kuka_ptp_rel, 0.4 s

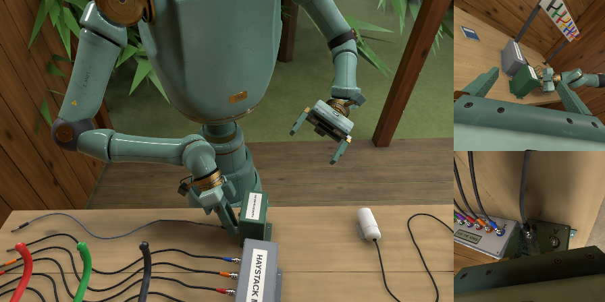R joints 22 43 -61 113 23 -71 31, 414 -175 47, 60 12 -79, -70 55 -45, 26. L joints 9 44 -41 112 124 -22 125, 395 74 193, 45 -89 -12, -79 -45 41, 110. Torso joints 419. Base. Camera 792 -361 694, -66 32 -68, 48 88 -5

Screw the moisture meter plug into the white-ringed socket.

R: PTP_REL {A1 -6.13, A2 -8.19, A3 -7.29, A4 -9.92, A5 -41.63, A6 -9.08, A7 10.88}
L: PTP_REL {A1 0.19, A2 0.21, A3 -0.20, A4 0.27, A5 -0.22, A6 0.29, A7 0.26}
SET_torso({t1 -1.1})
